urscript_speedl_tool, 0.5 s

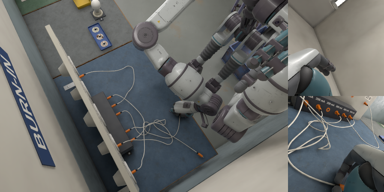R 222 1222 350, 1 100 -1, -95 1 32, 0, tips 24 42 133, 27 69 135, 9 54 93. L 204 375 180, -79 27 -55, 22 96 15, 119, tips 21 14 152, 30 -130 154, 6 -130 154. Base. Camera 2021, 2 94 35, 100 -2 0

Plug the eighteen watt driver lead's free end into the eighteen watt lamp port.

speedl(in_tool([0.000, 0.000, 0.000, 0.00, 0.00, 0.00]), a=5) # right
rq_move(255) # right
set_thumb([0.007, 0.053, -0.029]) # right
set_index([0.010, -0.045, -0.030]) # right
set_middle([0.000, -0.001, -0.013]) # right
speedl(in_tool([0.000, 0.000, 0.000, 0.00, 0.00, 0.00]), a=5) # left
rq_move(0) # left
set_thumb([0.000, 0.000, 0.000]) # left
set_index([0.000, 0.000, 0.000]) # left
set_middle([0.000, 0.000, 0.000]) # left
set_base([0.000, 0.000, 0.000])
